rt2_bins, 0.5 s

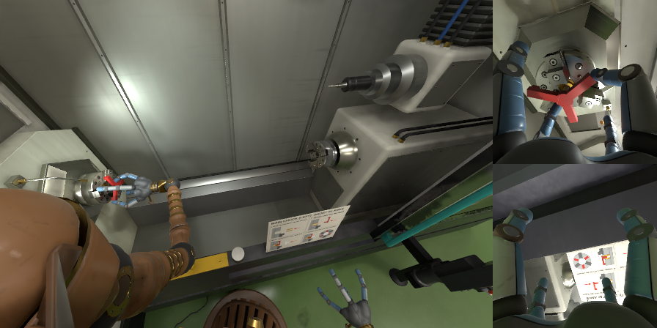R 378 -411 286, 87 35 -34, 9 58 81, 195, tips 0 -110 179, 110 0 179, 0 109 179, -109 0 179. L 430 811 607, -41 91 5, -80 -33 -50, 88, tips 0 54 178, 116 0 177, 0 -54 178, -115 0 177. Base. Head 14 46. Camera 112 21 1334, 67 17 -72, 24 -97 0

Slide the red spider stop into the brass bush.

0 128 128 128 128 128 128 0 128 128 128 128 128 128 128 128 128 128 128 128 122 137 128 131 130 121 159 128 128 128 128 128 128 128 128 128 128 128 128 128 128 128 128 128
